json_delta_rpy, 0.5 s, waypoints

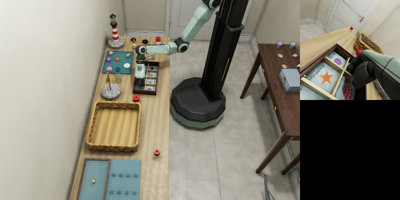R 665 153 30, 4 6 -100, 42 91 7, 1, tips 20 45 148, 31 65 150, 9 65 150, -13 52 67. Base. Camera 1041 1440 1522, -20 -59 -79, -94 33 0

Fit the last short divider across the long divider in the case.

{"arm": {"position": {"x": -0.7, "y": 0.3, "z": -3.4}, "rotation": {"roll": 0.0, "pitch": 0.2, "yaw": 0.0}, "grip": 0.06, "thumb": {"thumb_x": 0.8, "thumb_y": -3.8, "thumb_z": 0.0}, "index": {"index_x": -0.5, "index_y": 4.5, "index_z": 0.3}, "middle": {"middle_x": 0.2, "middle_y": 4.4, "middle_z": 0.3}, "ring": {"ring_x": 0.0, "ring_y": 0.0, "ring_z": -0.1}}, "base": {"forward": -0.1, "left": 0.0, "turn_left": 0.0}}
